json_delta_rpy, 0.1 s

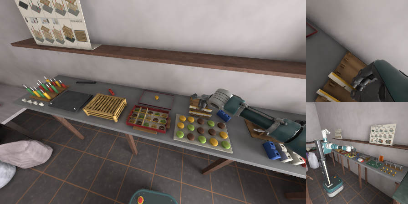R 607 -232 40, 5 -1 -100, 99 -10 5, 0, tips 15 41 124, 24 54 125, 6 54 125, -10 40 62, -21 40 56. Base. Head 9 46. Camera 134 8 542, 69 11 -72, 15 -99 0

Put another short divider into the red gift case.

{"arm": {"position": {"x": -3.5, "y": 10.1, "z": 6.6}, "rotation": {"roll": 0.1, "pitch": -0.1, "yaw": 3.0}, "thumb": {"thumb_x": -0.1, "thumb_y": -1.5, "thumb_z": 0.2}, "ring": {"ring_x": 0.1, "ring_y": -0.1, "ring_z": -1.1}, "little": {"little_x": -0.6, "little_y": 0.1, "little_z": -1.5}}}
